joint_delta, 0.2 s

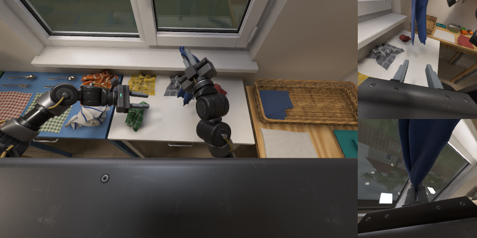R joints 5 -3 -38 130 23 -38 -57, 524 -25 1189, 93 35 9, -20 72 -66, 6. L joints 28 47 -42 106 -48 10 -142, 466 147 991, 17 -89 -43, -99 -16 -5, 44. Torso joints 864. Base. Head 0 64. Camera 112 0 1538, 43 0 -90, 0 -100 0

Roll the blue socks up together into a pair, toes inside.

R500500500500500500499499 B500500500
